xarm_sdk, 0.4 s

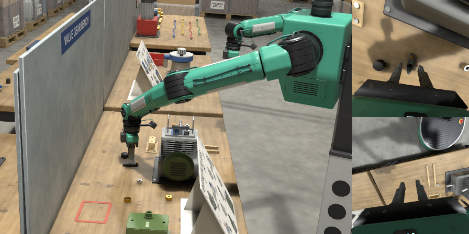R 464 -332 324, -1 0 -100, -36 93 1, 28. L 709 159 37, 0 -1 -100, -55 84 -1, 41. Base. Camera -214 1908 933, 36 -87 -34, -91 -41 6
right.set_servo_cartesian([463.6, -332.4, 324.0, 179.6, -0.3, -159.0])
right.set_gripper_position(219)
left.set_servo_cartesian([709.3, 158.9, 36.8, -179.3, -0.3, -146.9])
left.set_gripper_position(319)
base.move(0.0, 0.0, 0.0)

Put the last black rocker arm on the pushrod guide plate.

right.set_servo_cartesian([463.4, -332.5, 324.0, 179.6, -0.3, -159.0])
left.set_servo_cartesian([711.2, 160.4, 12.7, -179.2, -0.1, -146.9])
